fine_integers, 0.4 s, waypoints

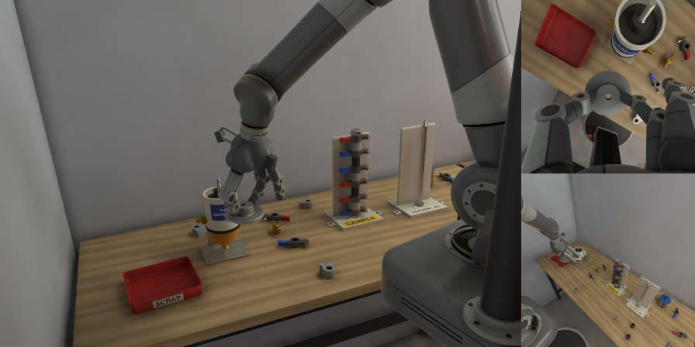R 513 240 214, 25 8 -96, 33 -94 1, 37, tips 0 -31 175, 30 99 175, 0 29 177, -30 99 175. Camera -330 645 642, 82 -44 -36, -49 -87 -6
51262,23976,21416,-30323,-5244,-4095,3685,0,-3106,17515,3034,9915,17497,0,2909,17704,-3034,9915,17496

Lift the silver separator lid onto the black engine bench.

48908,23903,9491,-30376,-5131,-3948,2228,0,-952,16816,3034,9887,17512,0,-318,16483,-3034,9888,17511
